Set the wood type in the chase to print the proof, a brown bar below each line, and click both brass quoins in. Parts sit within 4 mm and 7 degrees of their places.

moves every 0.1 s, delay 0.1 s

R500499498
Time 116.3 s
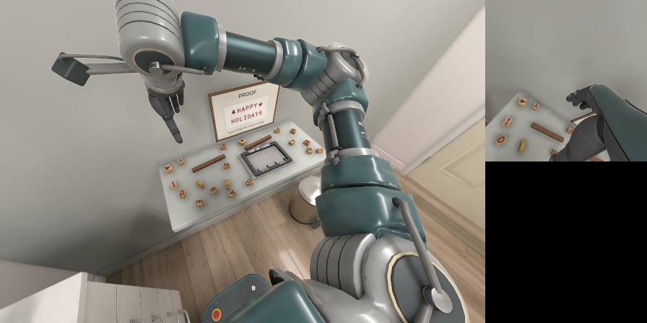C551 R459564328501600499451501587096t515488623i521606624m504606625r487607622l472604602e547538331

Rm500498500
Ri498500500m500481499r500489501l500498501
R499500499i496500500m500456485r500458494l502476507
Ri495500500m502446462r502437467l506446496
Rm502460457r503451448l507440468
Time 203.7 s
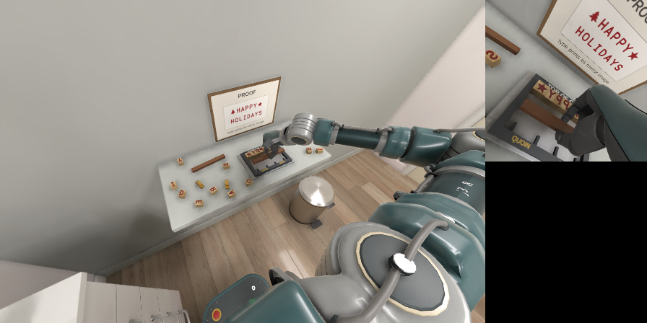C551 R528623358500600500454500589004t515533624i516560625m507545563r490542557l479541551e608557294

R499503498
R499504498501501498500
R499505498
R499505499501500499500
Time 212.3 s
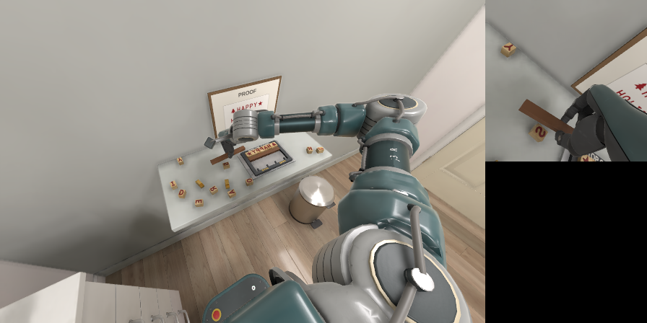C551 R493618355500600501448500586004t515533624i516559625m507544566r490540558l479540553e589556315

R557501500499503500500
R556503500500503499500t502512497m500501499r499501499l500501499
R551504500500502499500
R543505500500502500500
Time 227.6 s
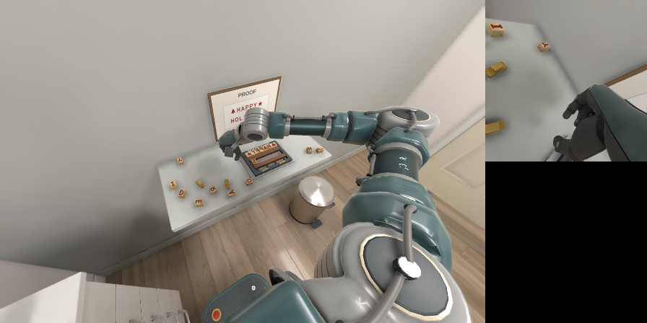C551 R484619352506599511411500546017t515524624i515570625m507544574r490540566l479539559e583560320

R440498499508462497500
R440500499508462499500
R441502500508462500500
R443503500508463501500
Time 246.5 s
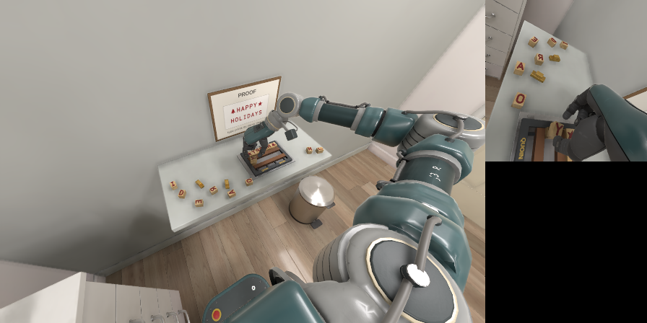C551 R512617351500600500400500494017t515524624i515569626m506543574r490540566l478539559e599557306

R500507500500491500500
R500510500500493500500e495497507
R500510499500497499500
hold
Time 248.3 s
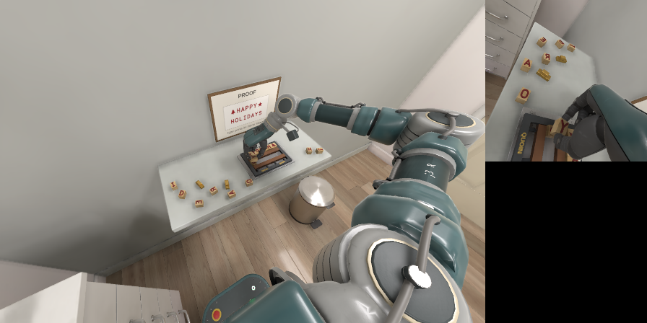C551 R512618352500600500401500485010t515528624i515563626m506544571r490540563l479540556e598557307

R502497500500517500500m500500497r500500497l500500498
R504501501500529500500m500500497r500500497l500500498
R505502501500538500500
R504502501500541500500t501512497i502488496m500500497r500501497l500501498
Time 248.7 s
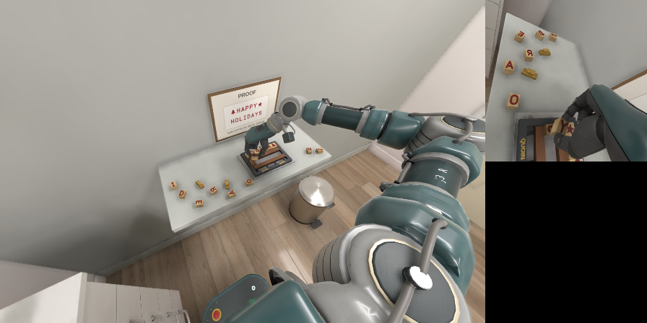C551 R514618352500600500403500523010t515528624i516564626m506544567r490540559l479540554e603557302

R504502501500540500500
R504503502501539500500m500500497l500501498
R504504503501539500500m500501498r500501499
R503505502501536501500
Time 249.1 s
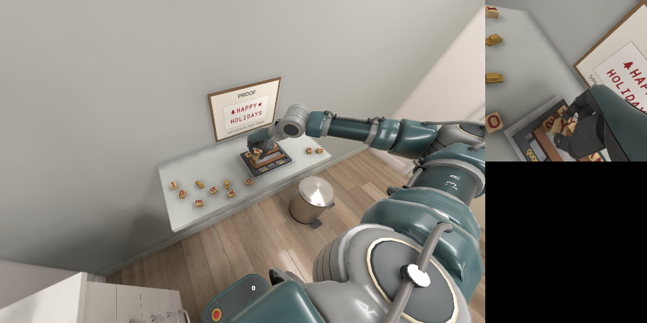C551 R515619354500600500430500572010t515528624i516564625m507544564r490541557l478541552e605557299

R502505502501527501500
R501505501500517500500i501488497m500501499r499501499
R500503499500508500500
hold
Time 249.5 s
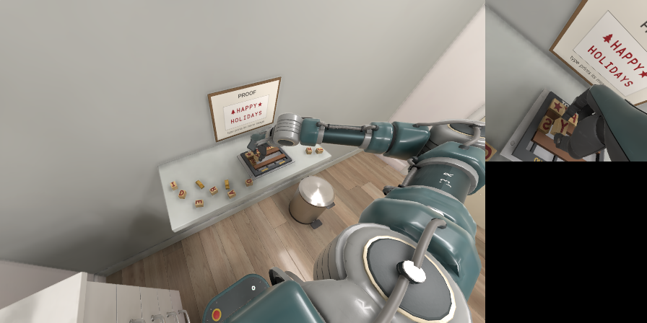C551 R516622354499600500453499588011t515528624i515564626m507545563r490542556l478541551e604558301

hold
R500499499
R500499500500500499500
R501500500
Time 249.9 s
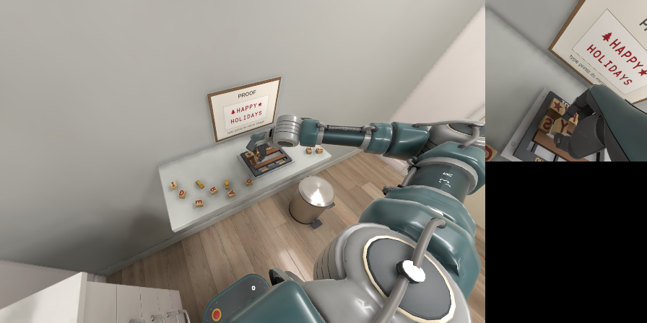C551 R516622354500600500453500588011t515528624i515564626m507545563r490542556l478541551e604558301

R501501500500501500500
R501504499
R500505499
R500505499
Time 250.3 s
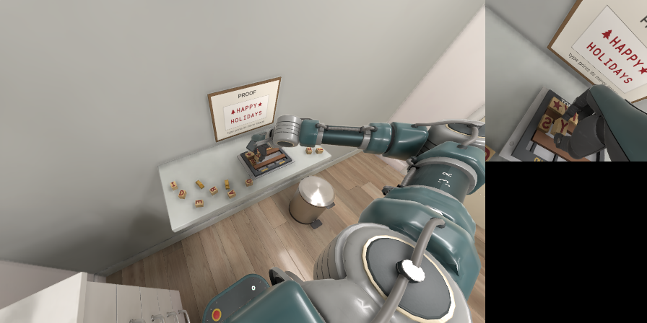C551 R517623355500600500454500589011t515528624i515564626m507545563r490542556l478541551e604558301

R499505499
R499506498
R500506498
R499504498
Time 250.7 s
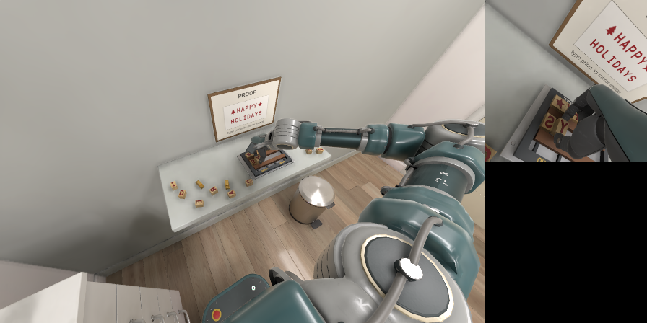C551 R517626355500600500454500589011t515528624i515564626m507545563r490542556l478541551e603558301

R498502498
R498501498
R499502498
hold
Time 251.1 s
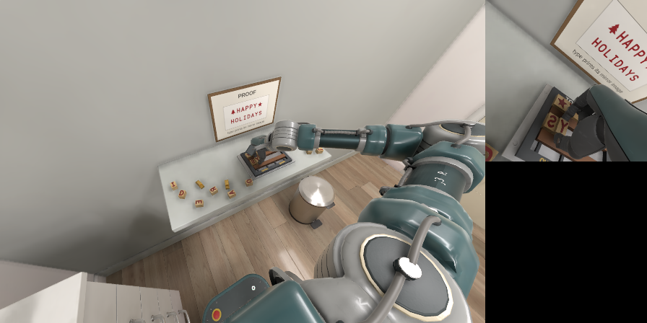C551 R516627355500600500454500589011t515528624i515564626m507545563r490542556l478541551e603558302

hold
R499499499
hold
hold
hold
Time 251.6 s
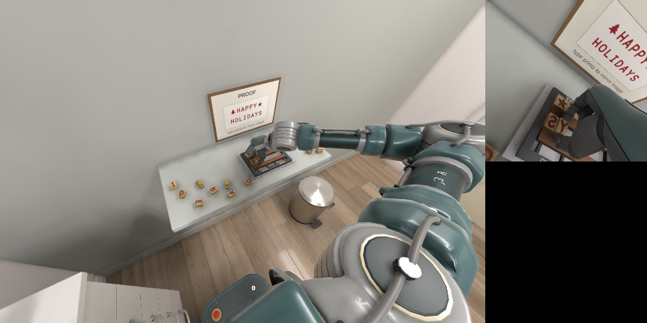C551 R516627355500600500454500589012t515528624i515564626m507545563r490542556l478541551e603559302

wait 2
Rt501506498i501494498
Rt499500500i500499500
Rt500499500i500501500
Rt500499500i500502500
Rt500498500i500502500
Rt500497500i500503500
Rt500497500i500504500m500498503r500500503l500499502
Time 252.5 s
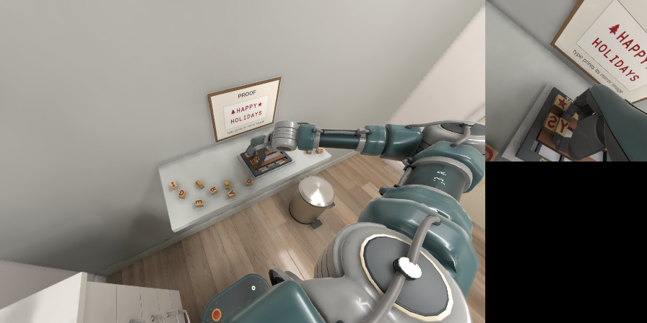C551 R516626355500600500454500589015t515526625i515566626m507545563r490542556l478541551e603558302

Rt500499500m500498507r500499504l501498505
Rm500499508r501497504
Rm500500506r500499505l500499502
Rm500500505r500499505l500500502
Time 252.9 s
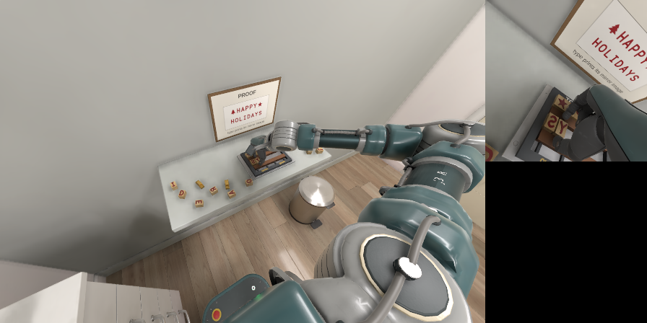C551 R516626355500600500454500589017t515524625i515569626m507543570r490540561l479539556e603558302

R500497499i500500499m500500502r500501503
R500494498m500500502r500500502
R500491498r500500502l500500502
R497490495500496500500
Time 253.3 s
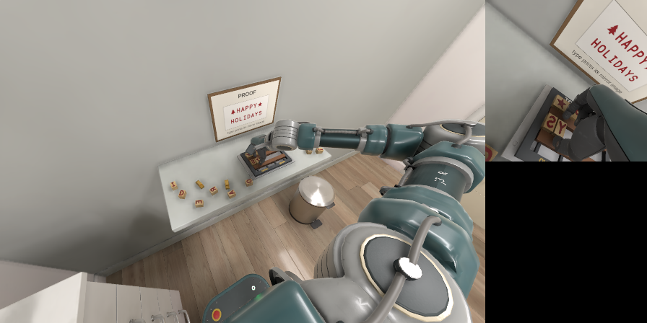C551 R516625354500600500454500589017t515524625i515569625m507543573r490540565l478539557e603558301

R493490490500489500500
R487492481500477500500l501500501
R481494470500464499500
R476496463500456499500
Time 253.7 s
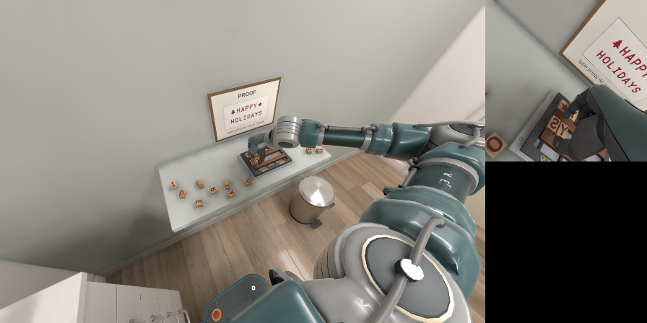C551 R513622349500600500434500575017t515524625i515569625m507543574r490540566l479539559e605558300

R473497460499452500500
R472498459499450500500
R472500459499449500500
R473502460499451500500e478500526
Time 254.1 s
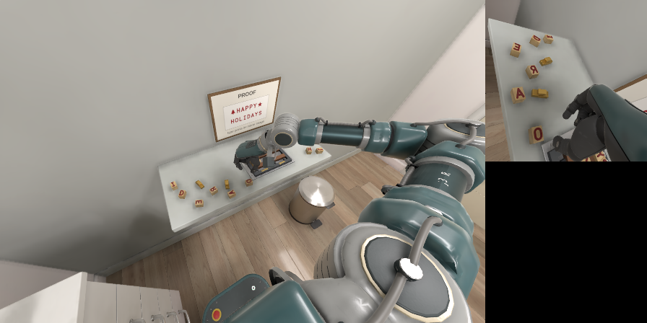C551 R502621333501600500401501515017t515524625i515569625m507543574r490540566l479539559e600559305

R475503462499455500500e473502527
R480505469500463501500e475503523
R487509478499475500500e482506516
R493508488500486500500
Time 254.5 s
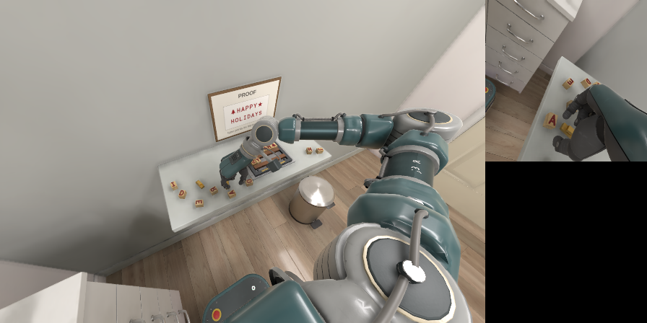C551 R493622319500600500410500457017t515524625i515569625m507543574r490540566l479539559e591559314

hold
R499500498500499500500
hold
hold
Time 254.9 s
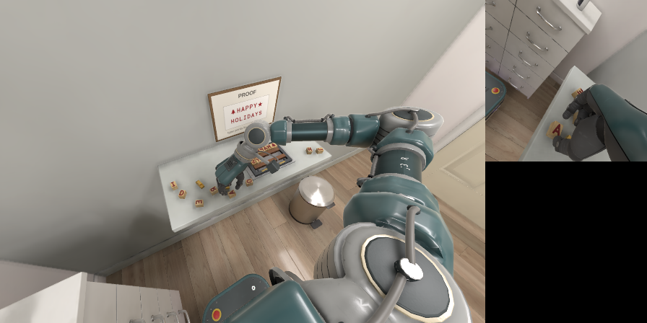C551 R492624317500600500413500450017t515524625i515569625m507543574r490540566l479539559e589560316

hold
R499505500
R499510500500501500500
R499513500
R499512499
R500507498
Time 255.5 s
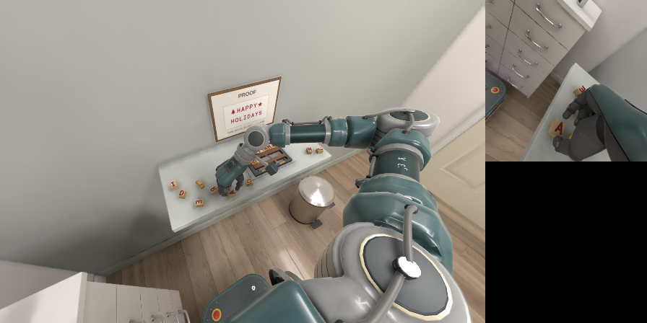C551 R492628317500600500413500451017t515524625i515569625m507543574r490540566l479539559e588562316

hold
hold
hold
R499500499t500503500i500499501
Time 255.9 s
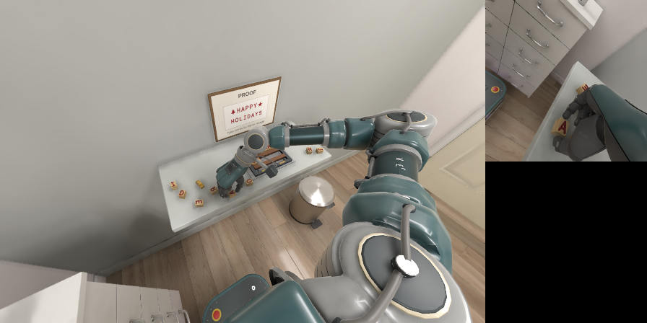C551 R492629317500600500413500451017t515524625i515569625m507543574r490540566l479539559e588562316

R499501499t500506500i500497501
Ri500496500
R499499499t500505500i500494500
R499495499t500500499i500498500
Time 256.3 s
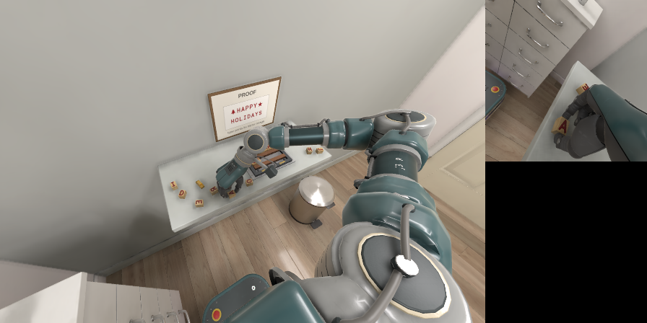C551 R492630317500600500413500451011t515529625i515567626m507543574r490540566l479539559e588562316

R499491498t500504499i500495499r500500499
R500488498t501509497i501491497m500500497r500500497l500500498
R501485499500501500500t501512497i501489497
R504481505500507500500t501512497m500500497r500500497l501500497
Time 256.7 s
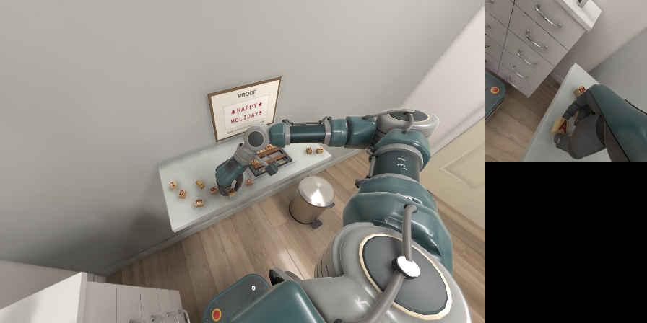C551 R492625317500600500413500451010t515529624i515565625m507543572r490540564l479539558e589561316

R509480512500516500500i502489497m500500497r500500497
R518486523500529500500m500500497r500500497l501501498
R526492533501540500500m500500497r500500497l500500498
R530495538501547500500
